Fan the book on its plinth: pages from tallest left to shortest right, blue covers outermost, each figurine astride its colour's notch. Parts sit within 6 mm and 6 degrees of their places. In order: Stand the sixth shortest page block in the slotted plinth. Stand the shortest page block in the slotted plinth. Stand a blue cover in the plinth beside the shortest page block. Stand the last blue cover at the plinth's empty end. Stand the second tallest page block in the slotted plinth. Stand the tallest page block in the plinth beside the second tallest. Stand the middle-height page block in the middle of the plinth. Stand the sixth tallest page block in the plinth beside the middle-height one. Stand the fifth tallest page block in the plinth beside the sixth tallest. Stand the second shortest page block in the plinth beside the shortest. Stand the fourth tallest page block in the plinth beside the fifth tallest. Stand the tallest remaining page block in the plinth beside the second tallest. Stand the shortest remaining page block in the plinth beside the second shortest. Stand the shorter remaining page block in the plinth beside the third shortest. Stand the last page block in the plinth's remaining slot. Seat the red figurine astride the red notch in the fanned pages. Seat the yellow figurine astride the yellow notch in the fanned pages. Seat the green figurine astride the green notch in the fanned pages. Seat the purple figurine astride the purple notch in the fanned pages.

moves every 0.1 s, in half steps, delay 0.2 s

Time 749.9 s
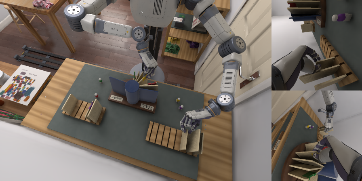C563 R517662356479591465578494438001t514539624i524554625m506554626r490543556l478542551e427607405 L566675280470559425594503466009t515465624i524441626m506441625r490460566l479461559e630636381

Rt500495499i500506500m500507499r500500503l500499504 Lt500496500i500506500m500505500
Rt501497500i500504501m500505500r500499503l500499503 Lt500496499i500502499m500501499
Rm500502500r500498507l501498506 L500500500t501489496i499504497m499503497r500500498l500500499
Rr500499503l501499503 Lt502482493i498507496m499506496r500500497l500500497
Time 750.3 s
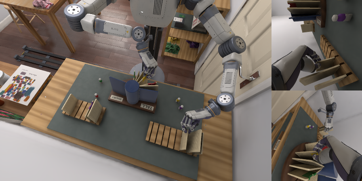C563 R517662356479591465578494438010t514534624i524559625m506559625r490543556l478541551e427607405 L566675280470559425594503466002t515463625i524446626m506446626r490460566l479461559e630636381

Lt502482493m499508496l501500497
Rr500500502l500500502 L500498500i498509497m500509496r500500497
R502492504r500500503 L500492500t502484494r500500497l501499498
R505482507m501500500r500500502 L500482500l500500498
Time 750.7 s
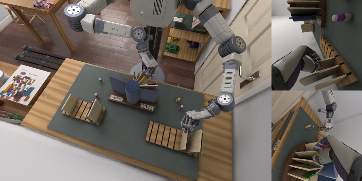C563 R517662356479591465578494438013t515533624i524561626m506561625r490541562l478539556e427607405 L566675280470559425594503466000t515461624i524446625m506445625r490460564l478461557e630636381

R508466512r500500502l501500502 L500472500r500500497l500500498
R505456515t500499500i500501499m500501500e503466500 L497462503l500500498
R485446503500494500500 L488452514500494500500r500499497l500499498
R456444487500488500500i500501500m500501500r500499501 L477442527500488500500
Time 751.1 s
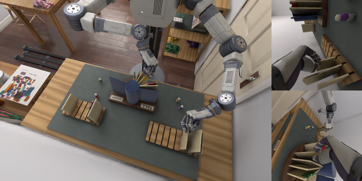C563 R518659358479591465578494438013t515533624i524561626m506561625r490541564l478539558e428605404 L566672280470559425594503466000t515461624i524446625m507446625r490460560l479460554e631635381

R427454469501486498500t500499500 L461432546500484500500
R410466461501486498500 L451424558497482500500r500499498l500499498e543442518
R401476456501486498500 L446420564497482500500
R403482454501486498500 L444424566499480502500
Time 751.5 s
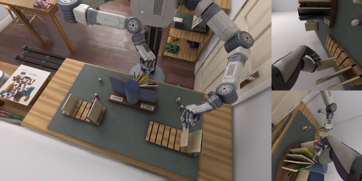C563 R511648356481591464582494443015t515532624i524562626m506562625r490540566l479539559e420598410 L562661285476559423596503472000t515461624i524446625m507446625r490459558l478459552e637629383

R402490451502488501500 L442430569502482501500r500498499
R403492447502488501500 L440432570500482500500
R403498447500486500500 L440436570500480500500
R403502447501486498500 L439438572500478500500
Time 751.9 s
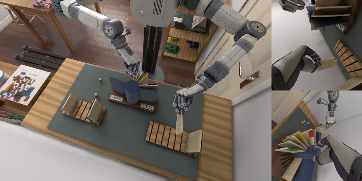C563 R491644346485592463587494451016t515531624i524562626m506562625r490540566l479539559e409597421 L551646298486558419599503485000t515461624i524446625m507446625r490458556l478459551e643617385

R403508447500486500500 L437440575500478500500
R405510445500486500500 L437444575499480502500
R408514445500486500500e504526493 L437452578499480502500
R409516444500486500500e509524487 L436460582500480500500
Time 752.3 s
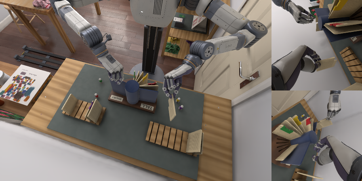C563 R472644335489592463591494459016t515531624i524562626m506562625r490540566l479539559e405601426 L539633313498557418600502499000t515461624i524446625m507446625r490457556l478459551e639615382

R421520448500486500500 L432470586498478499500
R435524456500488500500 L431480588498478499500
R455524470500492503500 L432492589498480499500
R471518478499494502500 L432500589500480500500
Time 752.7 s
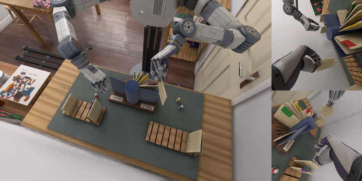C563 R456647325493592462594494467016t515531624i524562626m506562625r490540566l479539559e407607424 L528625327507557418599503511000t515461624i524446625m507446625r490457556l478459551e626615372

R488510490 L429508590500480500500e358490461
L426514587498480499500
R500500500 L424520583498480499500
L421526577498480499500e345486500
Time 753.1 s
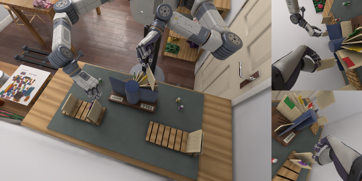C563 R448652319495592462596494472016t515531624i524562626m506562625r490540566l479539559e410610420 L513624347520556420596503526000t515461624i524446625m507446625r490457556l478459551e600614362

L416532571498482499500e351458512
Re500496500 L414536561498482499500e363450520
L412548548498482499500e372462530
L412558538500484500500e384478541
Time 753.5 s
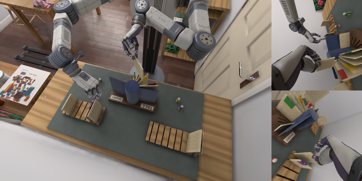C563 R447652319495592462596494472016t515531624i524562626m506562625r490540566l479539559e410610420 L497629363531555422592503539000t515461624i524446625m507446625r490457556l478459551e570610361

Re500504500 L420574526500484500500e401508542
L432582513500484500500e417536542
L446594496500484500500e442578537
L458598485500484500500t503483494e463602534
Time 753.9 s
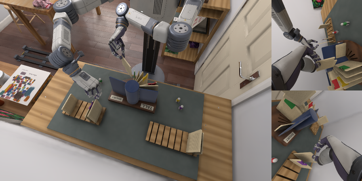C563 R447652319495592462596494472016t515531624i524562626m506562625r490540566l479539559e410610420 L480640371541554427586502550000t515461624i524446625m507446625r490457556l478459551e546606368

L471590473500484500500e481604531
L481578463499488502500e496592526
L489556464499492502500e506570518
L494534474500494500500e505550515
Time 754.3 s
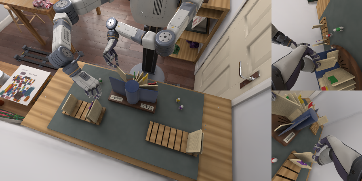C563 R447652319495592462596494472016t515531624i524562626m506562625r490540566l479539559e410610420 L471659369550554432580502560000t515461624i524446625m507446625r490457556l478459551e537623375

L497516485e504528508
hold
hold
hold
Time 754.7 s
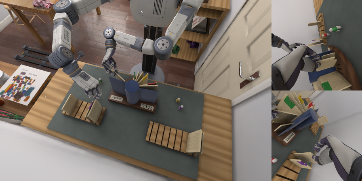C563 R448652319495592462596494472016t515531624i524562626m506562625r490540566l479539559e410610420 L469667364554554435576502565000t516461624i524446625m507446625r490457556l478459551e537634378

hold
L503504490496500499500
L506506481493502496500e508512499
L509508477491502495500e511516499
